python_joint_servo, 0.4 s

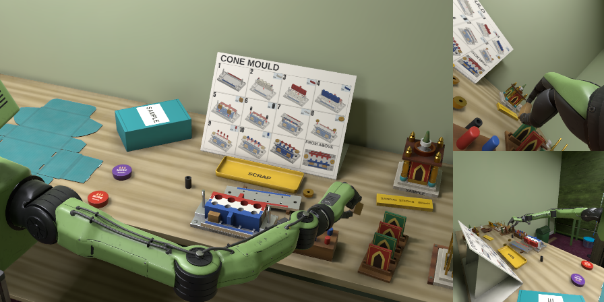R joints -5 85 72 4 73, 563 -672 116, 68 -32 -66, 70 1 71, 14, tips 15 26 124, 15 65 125, 6 45 63, -10 43 56. Torso joints 497. Base. Camera -717 -1021 1180, 72 39 -57, 49 -87 1
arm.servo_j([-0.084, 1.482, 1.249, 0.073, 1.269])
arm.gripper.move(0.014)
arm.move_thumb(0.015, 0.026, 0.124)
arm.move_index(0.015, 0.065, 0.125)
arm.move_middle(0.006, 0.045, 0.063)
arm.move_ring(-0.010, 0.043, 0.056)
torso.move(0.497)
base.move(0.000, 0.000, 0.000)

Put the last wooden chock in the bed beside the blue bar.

arm.servo_j([-0.271, 1.670, 1.155, 0.410, 1.390])
arm.gripper.move(0.000)
arm.move_thumb(0.017, 0.043, 0.119)
arm.move_index(0.018, 0.048, 0.120)
arm.move_ring(-0.010, 0.042, 0.056)
